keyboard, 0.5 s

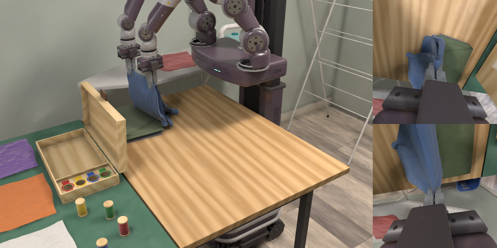R -276 613 1635, 0 100 0, -86 -1 -52, 7. L -167 613 1466, 1 100 0, -86 1 -51, 8. Base. Camera 1615, -2 48 88, 100 4 0

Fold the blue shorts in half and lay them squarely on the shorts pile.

R> a21 f12 s10 x1 L> a21 f13 s10 x2
